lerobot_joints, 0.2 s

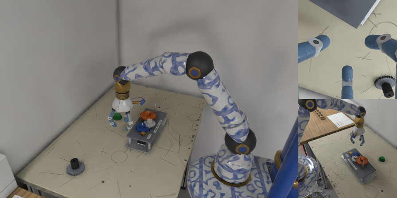R joints -1 29 -18 89 9 62 -100, 551 -103 117, 2 -1 -100, 15 99 -1, 55, tips 0 -36 147, 31 18 147, -31 18 147. Torso joints 504. Base. Camera 293 730 785, 14 -84 -52, -98 -19 4
{"j1.pos": -1.1, "j2.pos": 29.3, "j3.pos": -17.7, "j4.pos": 88.8, "j5.pos": 9.1, "j6.pos": 62.1, "j7.pos": -100.1, "grip.pos": 39, "thumb_x.pos": 0.0, "thumb_y.pos": -35.7, "thumb_z.pos": 146.8, "index_x.pos": 30.6, "index_y.pos": 17.9, "index_z.pos": 146.7, "middle_x.pos": -30.6, "middle_y.pos": 17.5, "middle_z.pos": 146.9, "t1.pos": 504.5, "forward.pos": 0.0, "left.pos": 0.0, "turn_left.pos": 0.0}

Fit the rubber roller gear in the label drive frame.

{"j1.pos": -5.8, "j2.pos": 33.0, "j3.pos": -17.9, "j4.pos": 84.3, "j5.pos": 10.5, "j6.pos": 62.6, "j7.pos": -94.0, "grip.pos": 39, "thumb_x.pos": 0.0, "thumb_y.pos": -35.8, "thumb_z.pos": 146.8, "index_x.pos": 30.7, "index_y.pos": 18.1, "index_z.pos": 146.6, "middle_x.pos": -30.4, "middle_y.pos": 17.8, "middle_z.pos": 146.8, "t1.pos": 503.9, "forward.pos": 0.0, "left.pos": 0.0, "turn_left.pos": 0.0}
